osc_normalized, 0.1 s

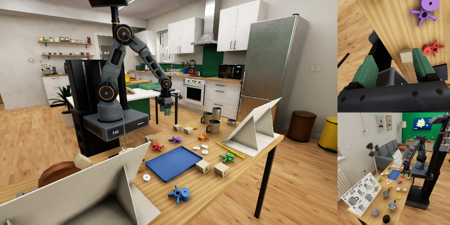R 246 279 967, -7 2 -100, 91 -40 -7, 66. Base. Camera 918 -433 1286, -63 71 -32, 74 67 0

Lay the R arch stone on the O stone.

[-0.012, 0.124, -0.069, 0.029, -0.026, 0.042, -0.40, 0.000, 0.000, 0.000]
